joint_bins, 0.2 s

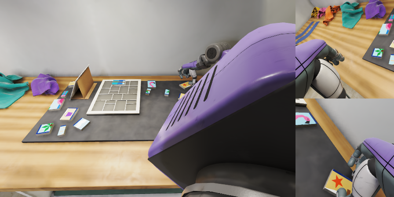R joints -31 52 76 94 77 -59 -3, 264 -678 37, 2 -1 -100, 86 -51 2, 30, tips 16 16 107, 16 78 108, 6 43 74, -10 40 66. L joints 121 14 -63 113 57 -115 82, 484 -31 206, 0 0 -100, -100 0 0, 96, tips 15 12 123, 21 -106 124, 4 -106 125, -13 -107 122. Torso joints 314. Base. Head -61 40. Camera 158 -74 405, 38 -67 -64, -87 -49 0

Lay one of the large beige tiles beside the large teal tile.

130 126 125 125 131 131 121 81 128 128 128 128 128 128 128 128 128 128 128 128 128 128 128 128 128 128 128 255 128 128 128 128 128 128 128 128 128 128 128 128 128 128 128 128 128 128
